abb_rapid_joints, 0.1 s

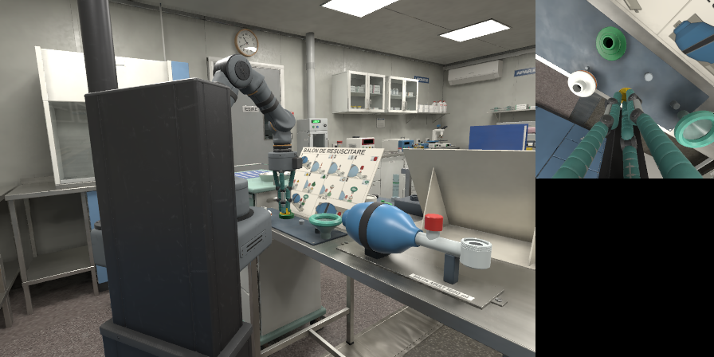R joints -61 84 26 108 -14 53 99, 456 2 947, 0 0 -100, 69 -73 0, 12. Torso joints 759. Base. Camera -453 -357 1199, 90 41 -15, 41 -91 -4
MoveAbsJ [-61.1,84.2,25.7,108.4,-14.0,53.4,99.2], vmax, fine, tool0;
g_MoveTo 12.3;
Set_torso [759.0];
Set_base [0.0,0.0,0.0];

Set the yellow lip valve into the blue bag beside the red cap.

MoveAbsJ [-60.7,84.6,22.8,108.9,-14.7,55.3,97.9], vmax, fine, tool0;
g_MoveTo 9.0;
Set_base [0.0,0.1,0.0];
